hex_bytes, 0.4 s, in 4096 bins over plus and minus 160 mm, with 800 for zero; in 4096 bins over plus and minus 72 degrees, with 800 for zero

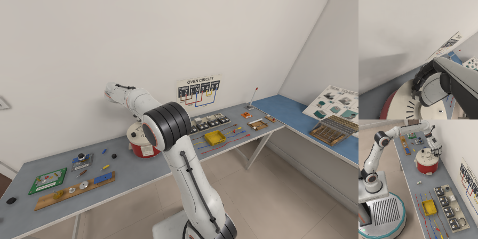R -239 506 648, 1 100 -1, 60 0 80, 18, tips 22 46 176, 34 85 178, 9 85 177, -14 58 84, -30 58 76. Camera 682, 0 61 79, 100 0 0

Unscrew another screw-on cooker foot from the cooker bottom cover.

7FA7FF80D7FC800475FA57FF8357F77F37E47FC8027F28017F38117E67FB8097E7
